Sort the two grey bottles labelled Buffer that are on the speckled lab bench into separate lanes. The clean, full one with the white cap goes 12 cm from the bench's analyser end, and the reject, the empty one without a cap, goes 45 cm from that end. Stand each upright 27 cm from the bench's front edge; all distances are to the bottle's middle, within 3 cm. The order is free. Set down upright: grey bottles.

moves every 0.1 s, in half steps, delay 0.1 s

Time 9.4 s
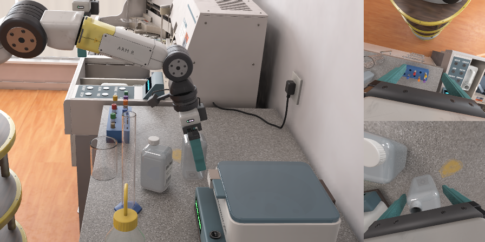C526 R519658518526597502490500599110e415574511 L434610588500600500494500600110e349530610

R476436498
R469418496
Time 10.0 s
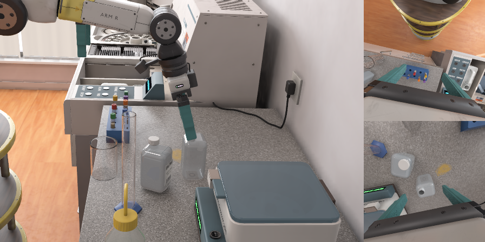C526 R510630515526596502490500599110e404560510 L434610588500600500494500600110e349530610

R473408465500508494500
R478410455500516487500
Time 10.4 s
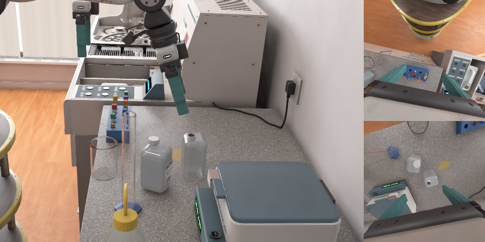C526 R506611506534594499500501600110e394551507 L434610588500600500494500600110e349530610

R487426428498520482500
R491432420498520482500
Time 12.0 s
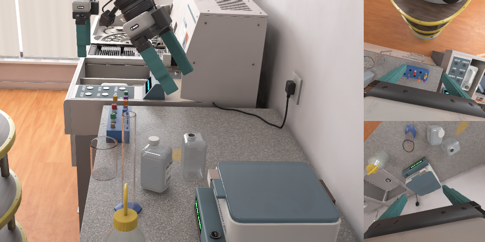C526 R504588472555582484528500596110e380543501 L434610588500600500494500600110e349530610

hold
L510506480498504494478
L523516456499508490500
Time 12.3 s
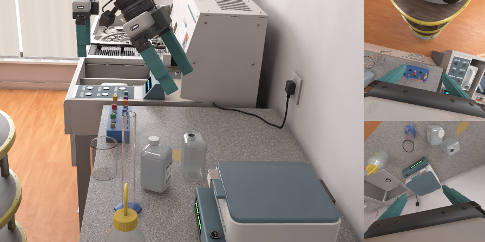C526 R504588472555582484528500596110e380543501 L435611587501600500495501600110e350530610

L534524433497512486500
L542526420496514482500
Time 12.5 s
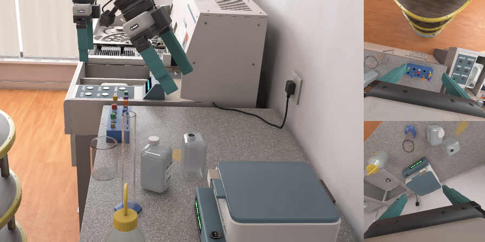C526 R504588472555582484528500596110e380543501 L439614579506600499499501600110e352530608

L546528414495514480500
L545528412495516479500
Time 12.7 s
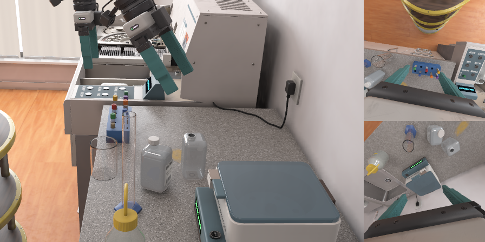C526 R504588472555582484528500596110e380543501 L443616573511599498503502600088e354531607

L545528412496516478500
L545528412496516478500
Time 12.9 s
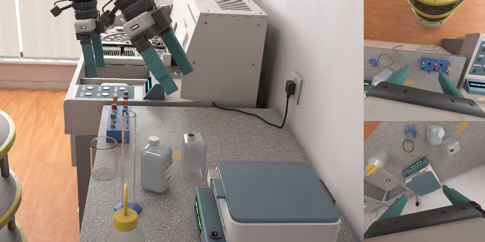C526 R504588472555582484528500596110e380543501 L448619563518598495509503600088e357532604

L547528411495516479500
L546528414495516479500
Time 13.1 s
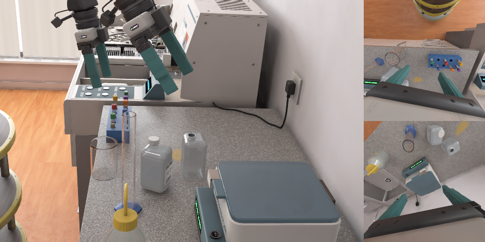C526 R504588471555582484528500596110e380543501 L455624550527596492517503598088e363534599

L546528414495516480500
L545528412495516480500
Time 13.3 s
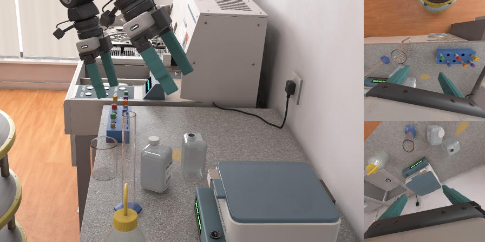C526 R504588471555582484528500596110e380543501 L460627541533594489523503597088e367536595

L545528412495514479500
L545526412495514479500
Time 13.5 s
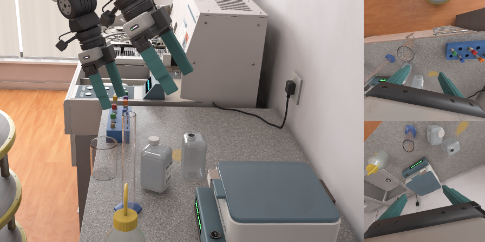C526 R504588471555582484528500596110e380543501 L464629533537592486528503596088e369537592

L546526414495516479500
L545526416495516479500
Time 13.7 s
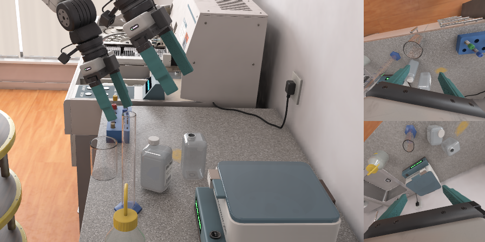C526 R504588471555582484528500596110e380543501 L471633521544588482535502594088e375541584

L539524425496514482500
L532518436497512484500
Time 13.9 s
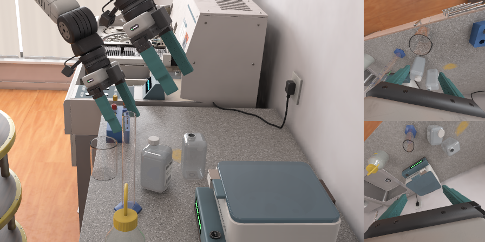C526 R504588471555582484528500596110e380543501 L475636512549585478540501592088e378544579

L519508464
L505500490
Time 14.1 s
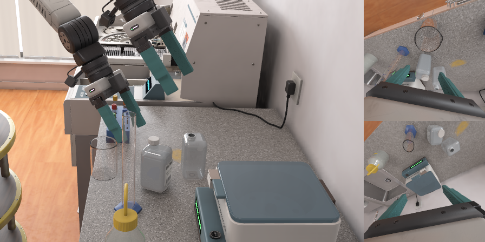C526 R504588471555582484528500596110e380543501 L478638507551583476542500591088e380546576

hold
L499498503499500498500
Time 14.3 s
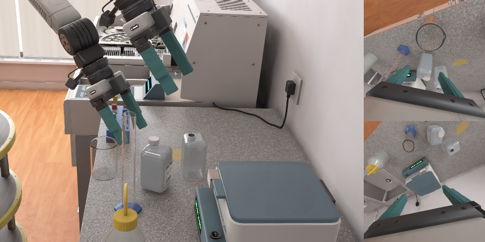C526 R504588471555582484528500596110e380543501 L478638507551582476542500591088e380546576

hold
hold
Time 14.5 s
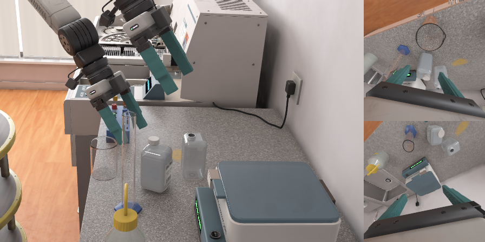C526 R504588471555582484528500596110e380543501 L478638507552582476542500591088e380546576

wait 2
L495496504
L496496506
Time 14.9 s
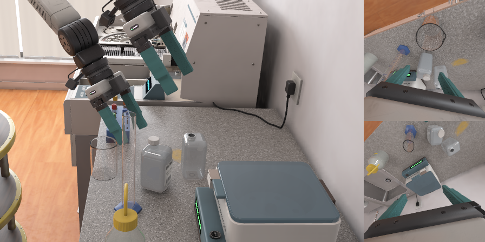C526 R504588471555582484528500596110e380543501 L478638508552582476542500591088e380546576

hold
hold
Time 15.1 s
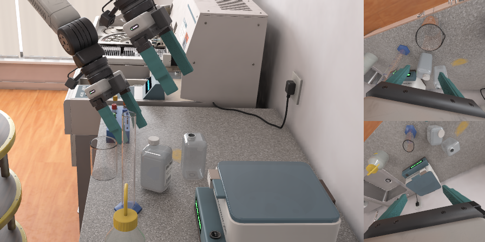C526 R504588471555582484528500596110e380543501 L478637508552582476542500591088e380546576

hold
L513516493500498500500
L531534487500496500500
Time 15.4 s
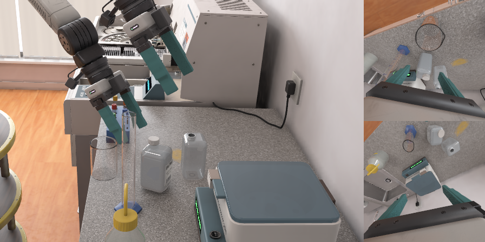C526 R504588471555582484528500596110e380543501 L479639507552582476542500591088e381547575

L546548481500496500500
L552554479499494498500
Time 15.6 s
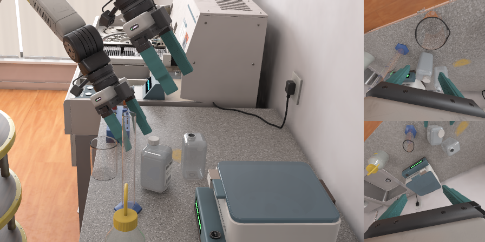C526 R504588471555582484528500596110e380543501 L484644505552582477540500592088e385552571

L552556479
L548550479
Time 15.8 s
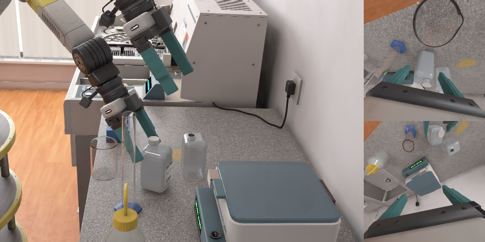C526 R504588471555582484528500596110e380543501 L490651502553582478539500592088e390558567

L540538486
L524526489
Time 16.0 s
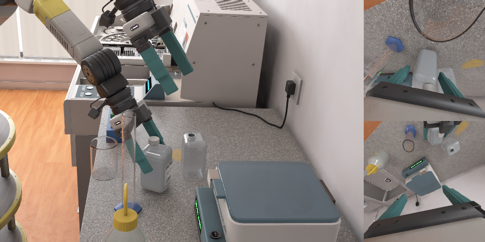C526 R504588471555582484528500596110e380543501 L495655501553582478538500592088e394564565

L511512496
hold
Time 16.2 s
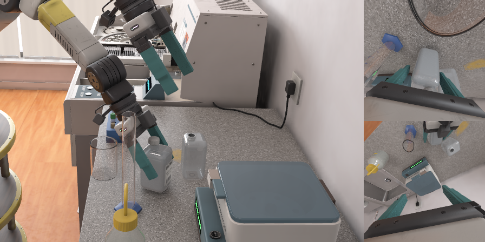C526 R504588471555582484528500596110e380542501 L496657500553582478538500592088e395565564

hold
L496496501500500500467
hold
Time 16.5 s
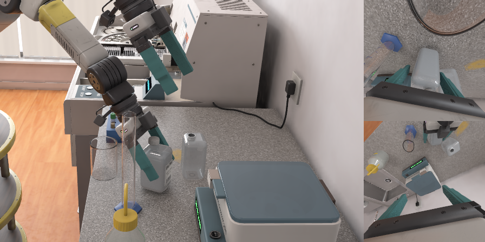C526 R504588471555582484528500596110e380543501 L497657500553582478538500592088e396566564

hold
hold
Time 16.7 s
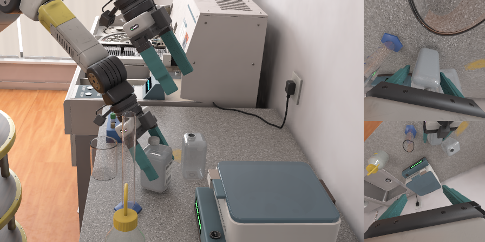C526 R504588471555582484528500596110e380543501 L497657500553582478538500592069e396566564

hold
hold
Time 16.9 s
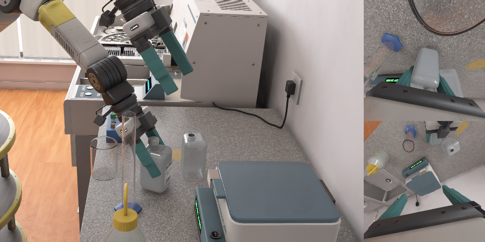C526 R504588471555582484528500596110e380543501 L497657500553582478539500592059e396566564

L499498503500500500495
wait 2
L497480503
L496464501
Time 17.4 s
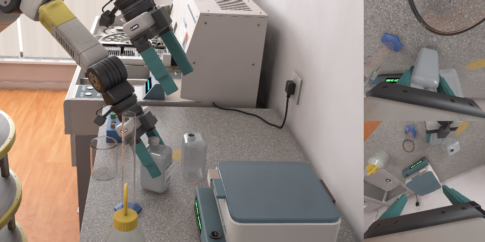C526 R504588471555582484528500596110e380543501 L497657500553582478538500592059e396565564

L498452501
L497456503
